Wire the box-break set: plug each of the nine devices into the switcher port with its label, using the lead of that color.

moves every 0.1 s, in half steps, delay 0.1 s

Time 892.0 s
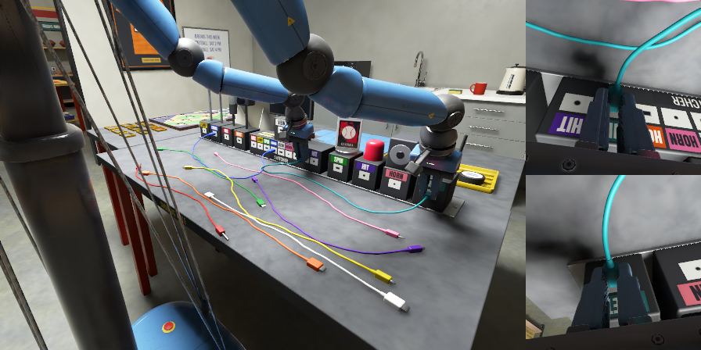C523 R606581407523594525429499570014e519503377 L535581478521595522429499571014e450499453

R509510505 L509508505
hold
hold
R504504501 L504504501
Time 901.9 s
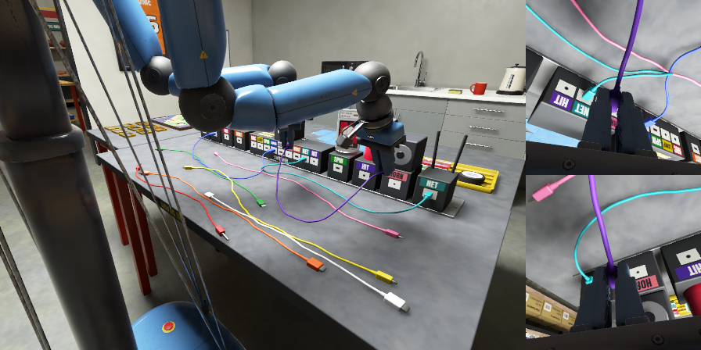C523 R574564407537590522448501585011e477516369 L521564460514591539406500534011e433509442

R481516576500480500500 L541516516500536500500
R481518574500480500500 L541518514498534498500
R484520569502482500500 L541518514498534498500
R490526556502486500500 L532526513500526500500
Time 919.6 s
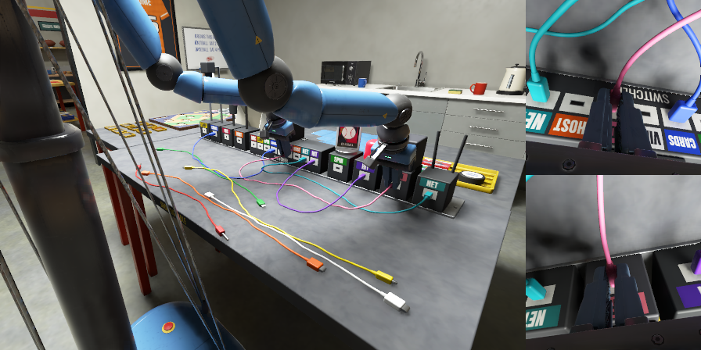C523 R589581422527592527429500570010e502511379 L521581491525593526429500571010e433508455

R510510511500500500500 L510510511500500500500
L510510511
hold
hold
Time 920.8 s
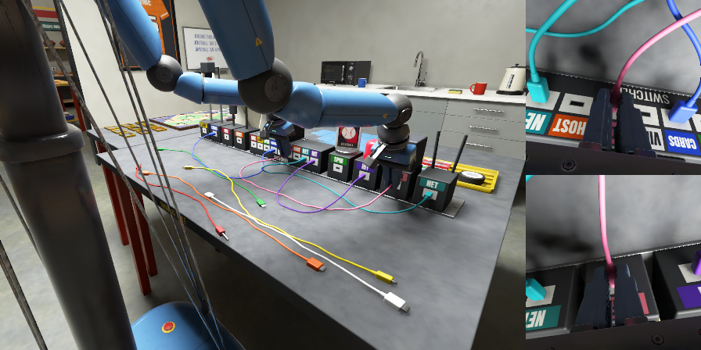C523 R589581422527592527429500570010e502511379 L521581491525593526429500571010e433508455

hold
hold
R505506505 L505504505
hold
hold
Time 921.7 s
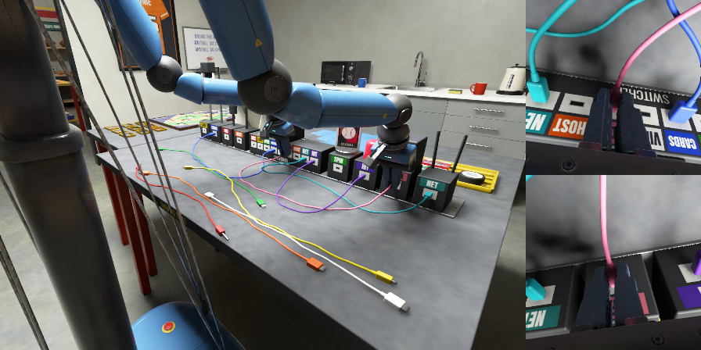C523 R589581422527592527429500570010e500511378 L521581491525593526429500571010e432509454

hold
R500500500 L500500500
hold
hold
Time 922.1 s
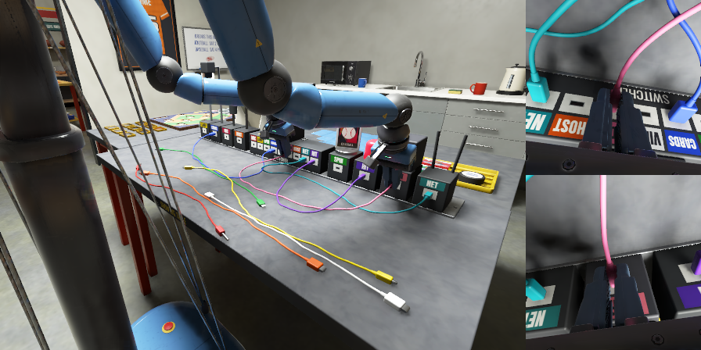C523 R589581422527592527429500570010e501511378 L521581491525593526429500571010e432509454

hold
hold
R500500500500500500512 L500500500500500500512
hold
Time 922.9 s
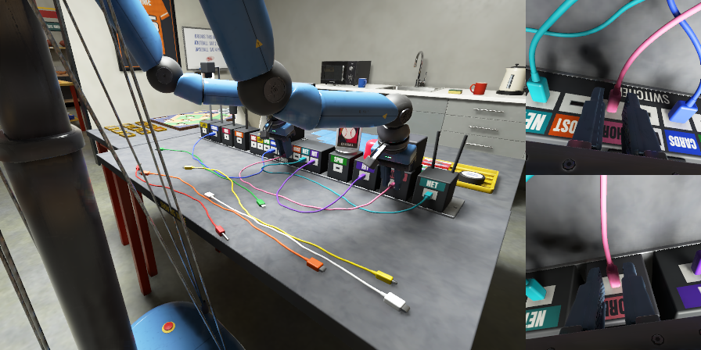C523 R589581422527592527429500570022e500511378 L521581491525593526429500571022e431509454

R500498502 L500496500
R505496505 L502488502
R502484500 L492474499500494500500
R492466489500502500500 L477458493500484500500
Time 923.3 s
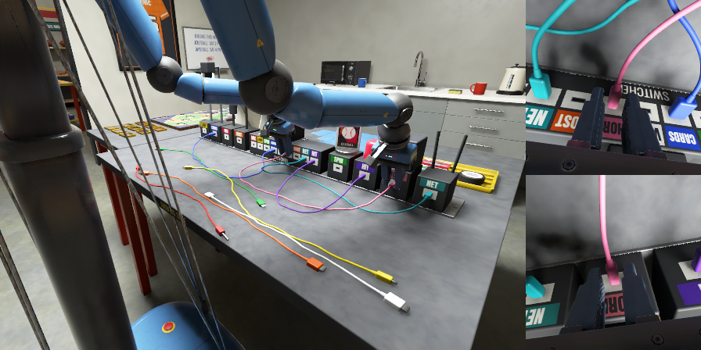C523 R590580423527592527429500570022e501511378 L521578491525593526428500569022e431509454

R484460474500510500500 L462458489500476500500
R482466458500520500500 L456472490502468498500
R480476448500524500500 L454488493502464498500
R484486446502528500500 L455492495502462500500
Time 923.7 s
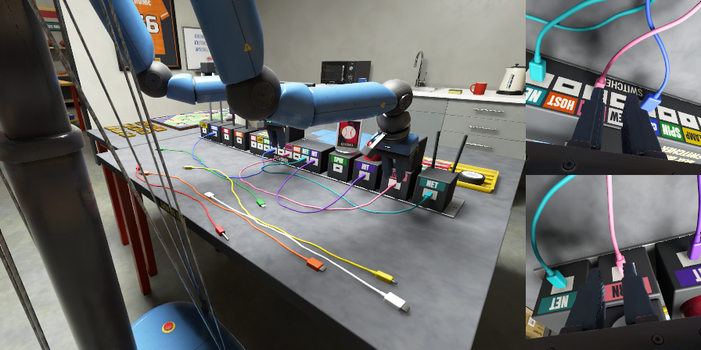C523 R587573416530592524437500577022e495513375 L513572489520593531416500554022e425512451

R486492447502528500500 L457494494500462502500
R486494447500528498500 L459494494500464500500
R486494447498528498500 L457494494502464500500
R484494448500528500500 L455494495502462500500
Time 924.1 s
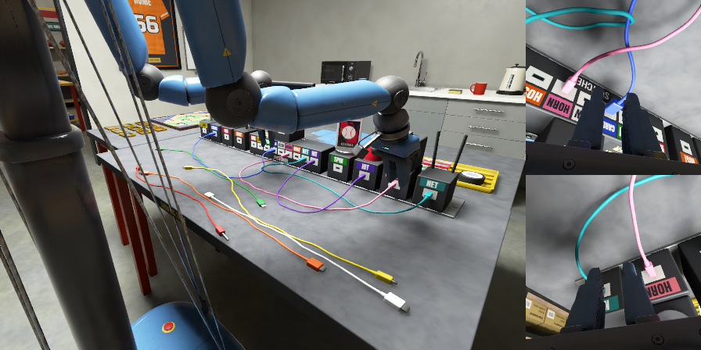C523 R583571404535592518454500589022e487515371 L503571488511593536404500529022e420513449

R482492446500528500500 L454494493500462500500
R484492448500528500500 L457494494500464500500
R486496447500528498500 L457498494502464502500
R486498449500528498500 L459500494502464502500
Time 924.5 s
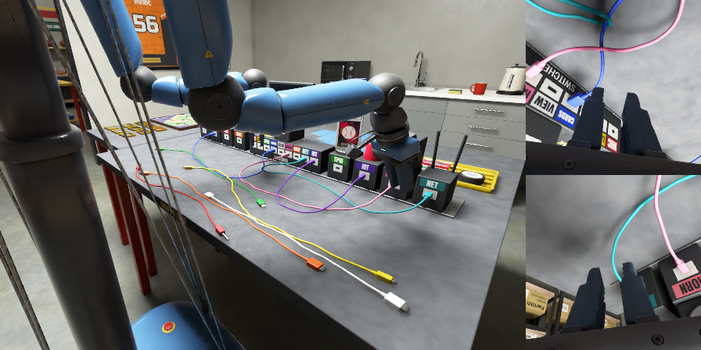C523 R579569391539592509477500597022e479516368 L492569486499592538400500497022e415515448

R489498451500528500500 L459500496500464500500
R489498451500528500500 L459500496500462500500
R489498451500528500500 L459502496500462502500
R487500453500528498500 L459504496502464502500
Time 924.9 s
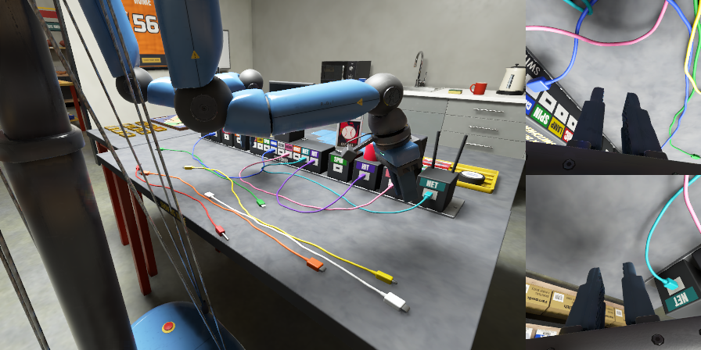C523 R577569381540592502496499600022e475517367 L484570485489592537404500472022e413515447

R489500453498528498500 L459504496502464500500
R489500453498528500500 L461504496500464500500
R489502453500528500500 L461506496500464502500
R491504455500528500500 L461508498500462502500
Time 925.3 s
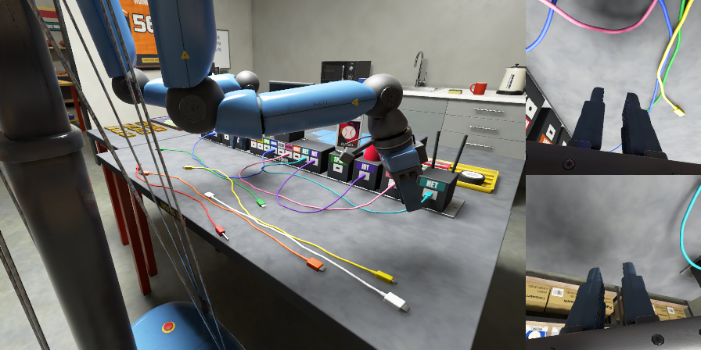C523 R575569371540591493518500598022e472517367 L475571485479592533416500446022e410515447

R491504455500528500500 L463508497500462502500
R492504457500528498500 L463508497502464502500
R492504457498528498500 L463510495502464502500
R492504457498528500500 L463510495500464500500
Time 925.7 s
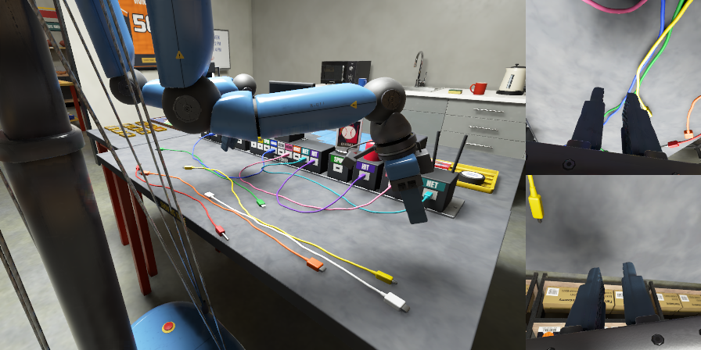C523 R572570360538591483541500591022e470517367 L466573484468591526437500422022e408516447

R492504457500528500500 L463512497500464500500
R492506457500528500500 L465512497500462502500
R492506459500528500500 L465512497500462502500
R492506459498526498500 L465512497500464500500
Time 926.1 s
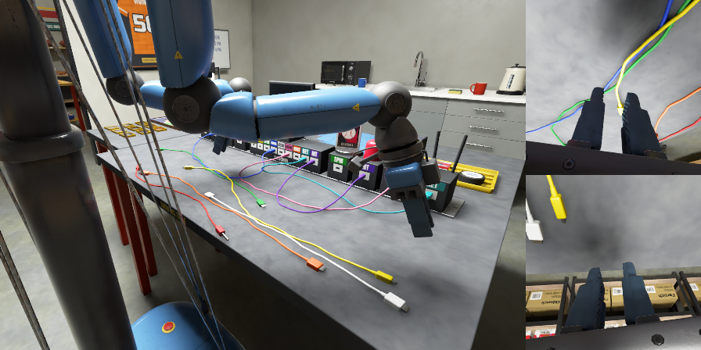C523 R571572350533591476560500580022e471517367 L458576483462591516462500408022e406516447

R492506461498524498500 L467512497500466502500
R493504469500522500500 L469510496500466502500
R496502476500516500500 L475508496500472500500
R498502484500510500500 L484506498500482500500
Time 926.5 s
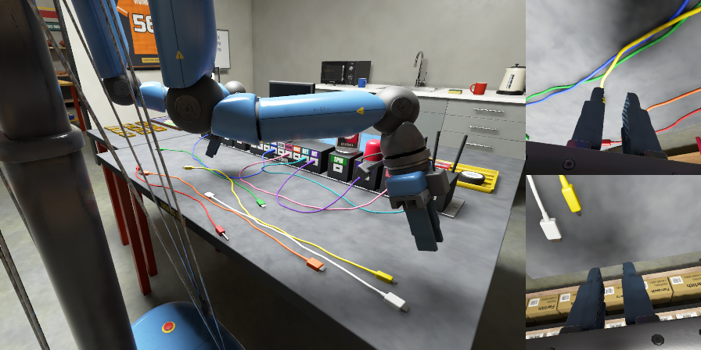C523 R569572344530591470571500571022e472517367 L452578482459591506484500401022e404516447

R499502492500506500500 L492504499500492502500
hold
L500500500500500500500
hold
hold
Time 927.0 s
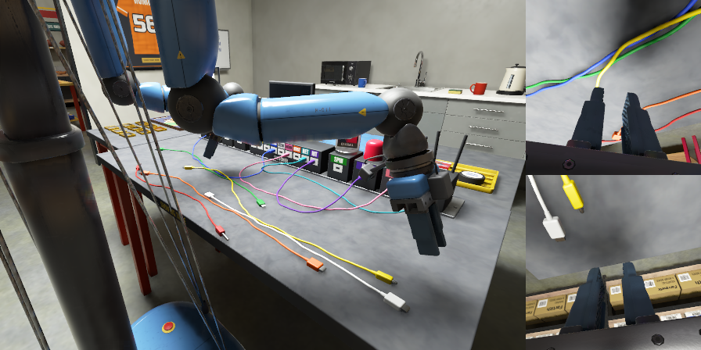C523 R569573342529591469574500568022e473517367 L450579482458591504490500401022e403516447

B499503501
B496512501
R498498500 B492524502
B489532502
L489500506 B489534502
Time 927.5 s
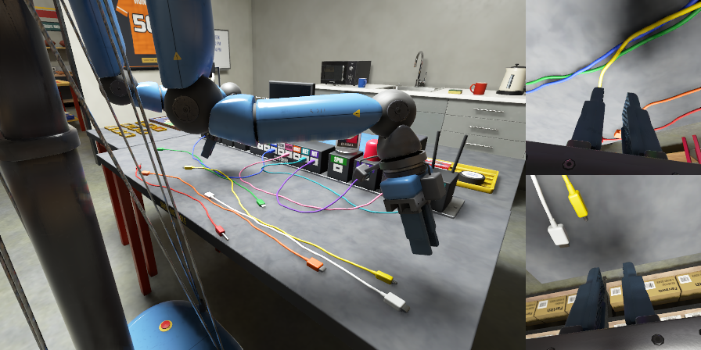C523 R564574345528591470573500568022e465517371 L445578485457590504490500400022e394516451

B491528502
B494517501
hold
R515512492500500502500
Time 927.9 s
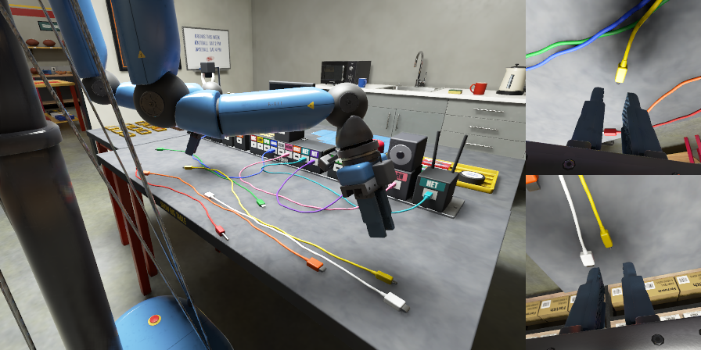C523 R551571353530590469573499569022e456517375 L431579492459591503491499400022e386516455

hold
hold
hold
hold
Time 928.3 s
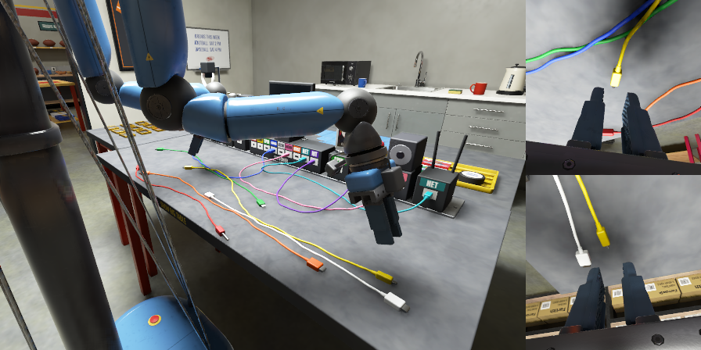C523 R555574350529591469573500568022e457517375 L435578490457590504490500400022e387516454

hold
hold
hold
hold
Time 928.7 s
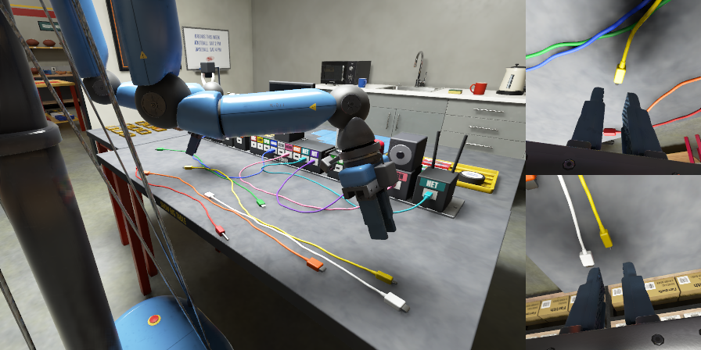C523 R553572352529590469573500568022e457517375 L433579491458591503490499400022e386516455

R498508498 L498504498
R492514499 L492508501
R490528498 L492514499
R491540493 L495516495
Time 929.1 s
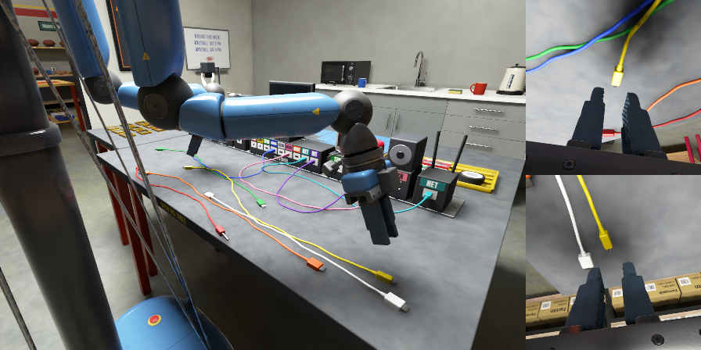C523 R553575351529591469573500568022e457517375 L434579490458591504490500400022e386516454

R495538493 L499514492
R499526494 L501510494
R502514498
hold
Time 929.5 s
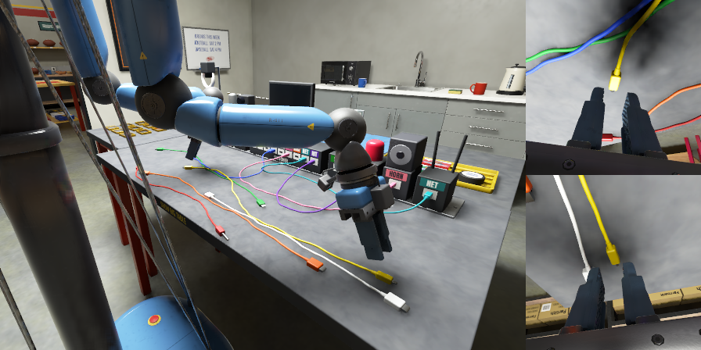C523 R552582350529591469573500568022e456517375 L433583489458591504490500400022e386516454

hold
hold
hold
hold
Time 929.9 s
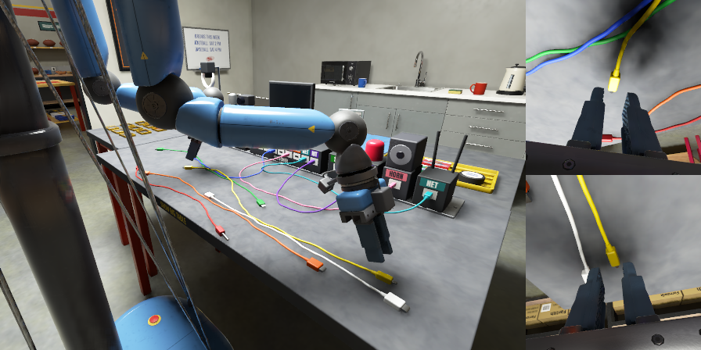C523 R552583350529591469573500568022e457517375 L433583489458591504490500400022e386516454

L498500498
R498500500
R498498500
hold
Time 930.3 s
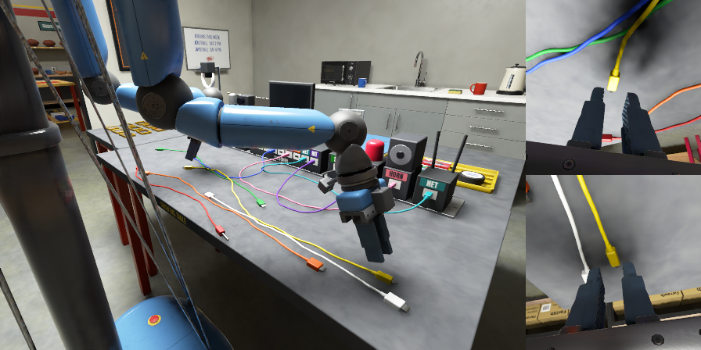C523 R552583350529591469573500568022e456517375 L432583489458591504490500400022e385516454

hold
R502504498500498500500 L498504500
R505510495500494500500 L496508501
R509518493500490500500 L490516501502500500500
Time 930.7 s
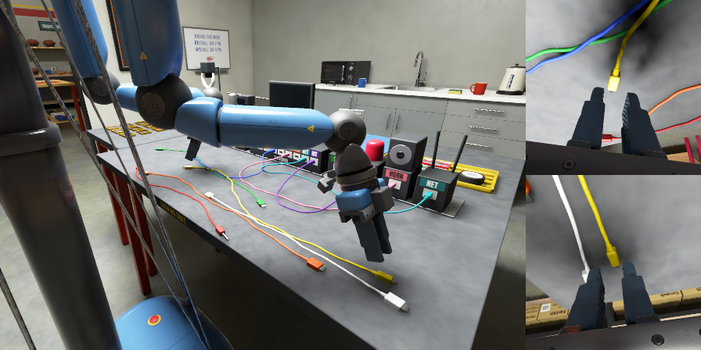C523 R552583350529591469572500569022e456517375 L432583489458591504490500400022e385516454

R511524490500488502500 L488524504
R509528493500490500500 L490528503500498500500
R505528495500494500500 L496528501
R502524498500496500500 L500524500
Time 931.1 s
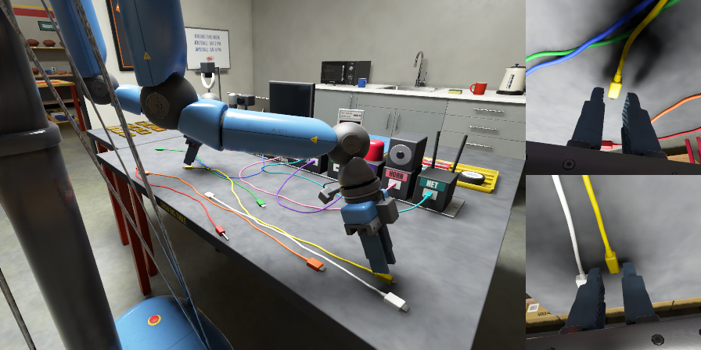C523 R554589348531591472567500575022e459517375 L430589490458591504491500400022e385516454

R500518500 L500520500
R498510500
hold
hold
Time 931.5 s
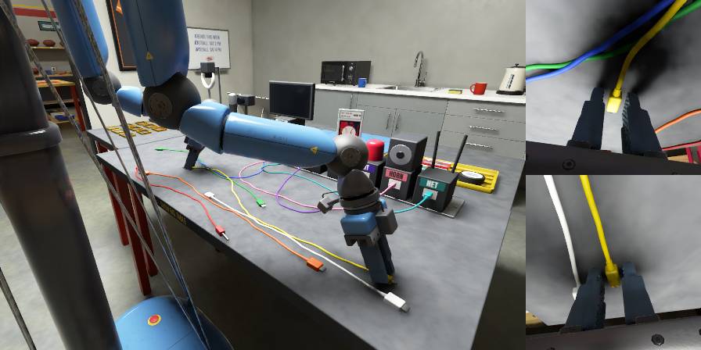C523 R554592348532591472566500576022e460517375 L430592490458591504491500400022e386516454

hold
R500500500500500500478 L500500500500500500478
hold
hold
hold
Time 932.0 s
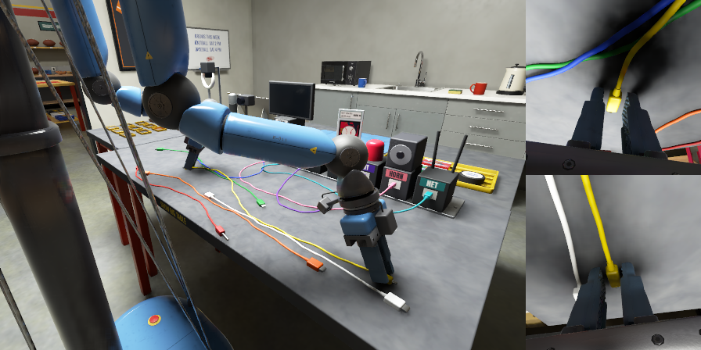C523 R554592348532591472566500575013e460517375 L430592490458591504491500400022e386516454

hold
hold
R500496500 L500498500
R502486502 L500488502
R503472504 L503472504
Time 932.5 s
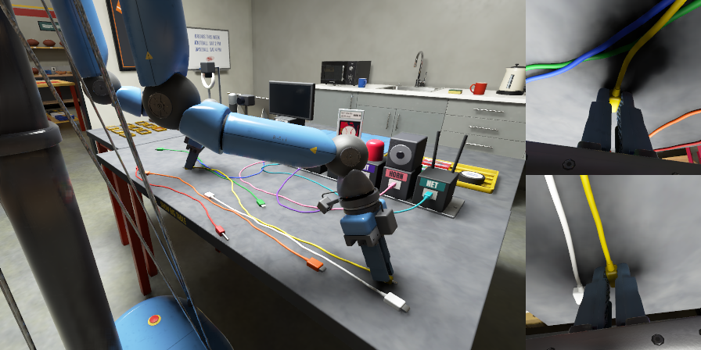C523 R554592348532591472566500575011e459517375 L430592490458591504491500400011e385516454

R503446510 L503446508500502500500
R501426522500498500500 L503426518500504500500
R491428548500494500500 L493428537500510500500
R478442572500490500500 L482442555500516502500
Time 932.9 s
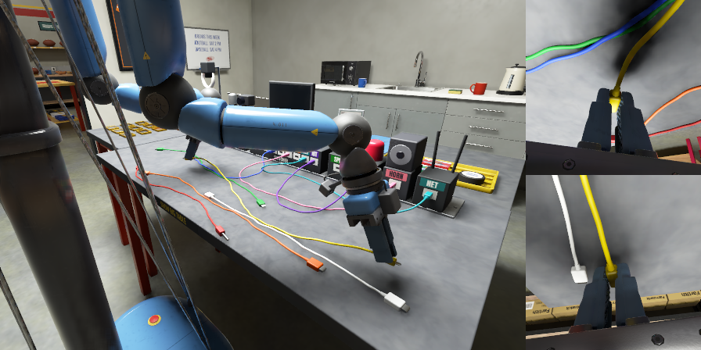C523 R555579352532591473565500576011e456517375 L431579493459591505489500401011e384516454

R467462588500486500500 L472462567500522502500
R462480597500484500500 L468478571500524502500
R460486599500482500500 L466484572502524502500
R462486599500482502500 L468484571502526500500
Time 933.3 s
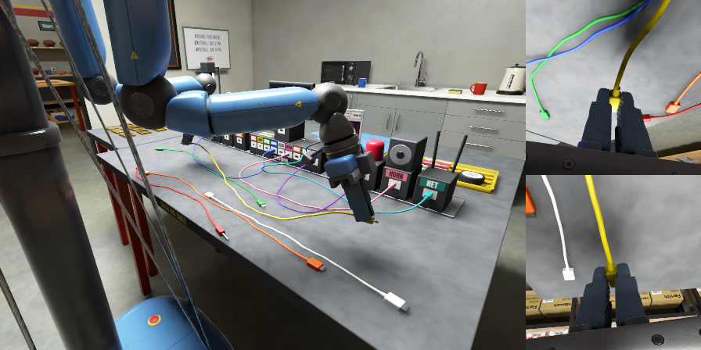C523 R548572369535590475557500582011e449516374 L425572506459591510475500403011e384517454

R462488599502484502500 L468486571500526500500
R460488599502484500500 L466486574500526502500
R460488599502482500500 L468484573502526500500
R460488601502482502500 L468484573502524500500
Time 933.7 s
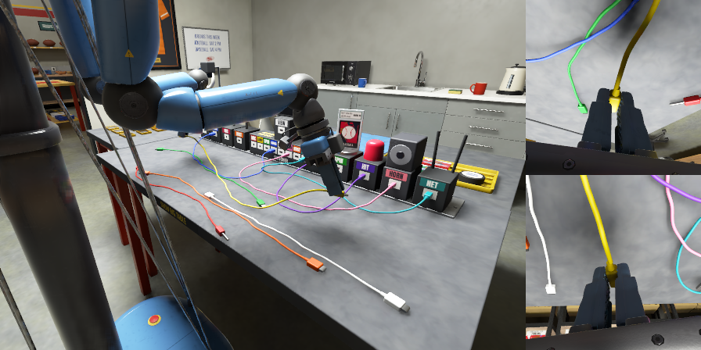C523 R540569390538590480547501588011e444516370 L418569522461591518457499410011e383516455

R460488601500484502500 L468486571502524500500
R460488601500484500500 L468486571500526502500
R460488601502482500500 L468486571500526502500
R460488599502482502500 L470486571502526500500
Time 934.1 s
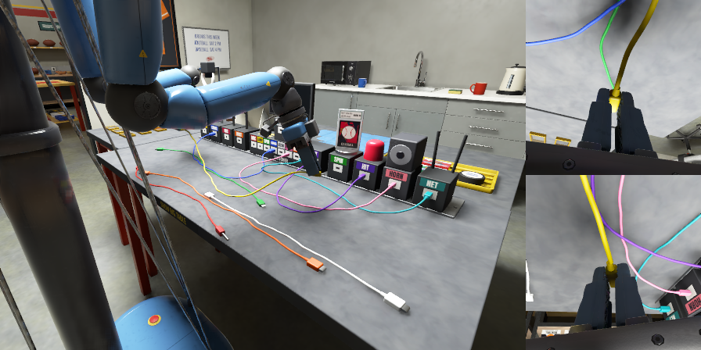C523 R531566412540590484535501594011e448516368 L411566538466590525440500420011e384516458

R460488601500482502500 L474486569502528500500
R460492601500480502500 L479488564500530500500
R460494601500476502500 L483492561500534500500
R460496599502476500500 L486496559500536502500
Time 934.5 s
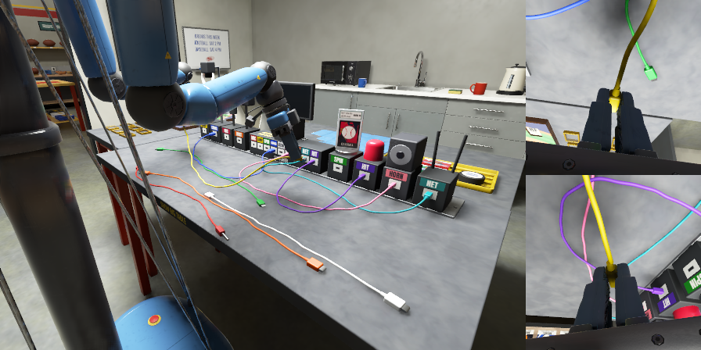C523 R521563436541591491519501598011e456517375 L404563555473590533422500437011e385516464

R461498593502476500500 L492496552502536502500
R464500586500476502500 L499496545502536500500
R467500580500476502500 L502500538500536500500
R469502575502474502500 L503502534500536500500
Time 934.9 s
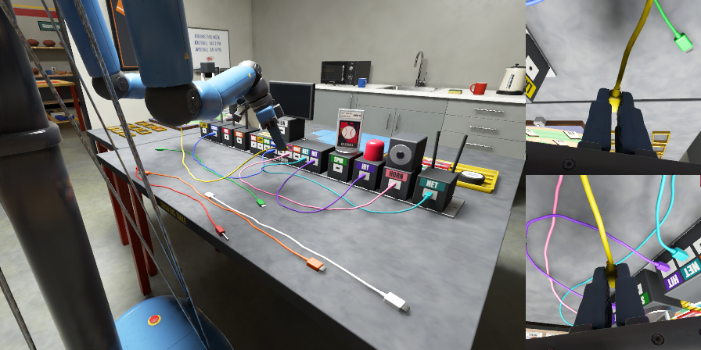C523 R514563454542591498503501600011e459516382 L403562565482590539409500458011e386515467

R470504571502474500500 L507502531502536500500
R472504567500476500500 L510504527502536500500
R473506563500476500500 L511506523500536500500
R473506561500476502500 L513506520500538500500
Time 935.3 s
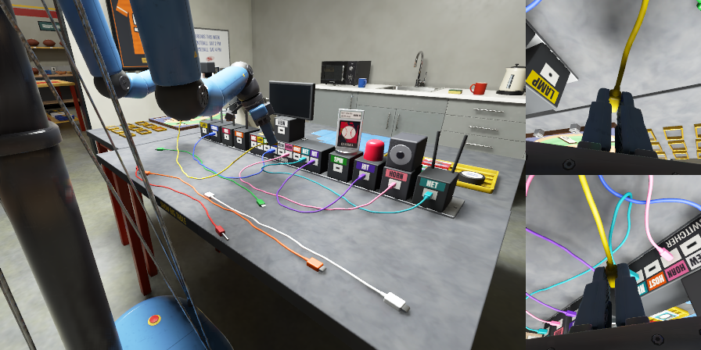C523 R507563470542591506484501599011e460515390 L404563572493590543401500484011e385515470

R474506558500476502500 L517506518502536500500
R474508556500476500500 L518508515502536500500
R476508554502476500500 L518508513500536500500
R476508554502476500500 L518508513500536500500
